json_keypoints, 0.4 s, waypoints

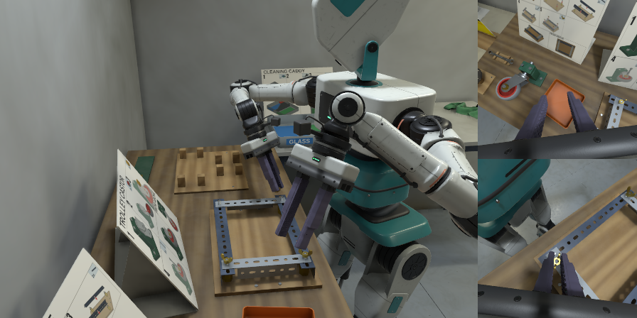R 286 -101 107, -21 42 -88, 90 43 0, 14. L 505 363 270, 48 13 -87, 26 -97 0, 43. Base. Camera 855 937 728, -36 -84 -41, -92 40 -2
{"right": {"points": [311.0, -151.4, 212.5, 270.9, -108.3, 106.6, 301.4, -93.6, 106.4]}, "left": {"points": [446.9, 347.2, 373.8, 512.9, 332.4, 269.9, 496.8, 392.8, 269.9]}, "base": [0.0, 0.0, 0.000]}

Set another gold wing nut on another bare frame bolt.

{"right": {"points": [311.9, -150.7, 212.5, 277.5, -104.9, 106.6, 295.9, -95.8, 106.5]}, "left": {"points": [445.7, 349.4, 374.0, 511.9, 334.6, 270.2, 495.8, 395.1, 270.2]}, "base": [0.0, 0.0, -0.062]}
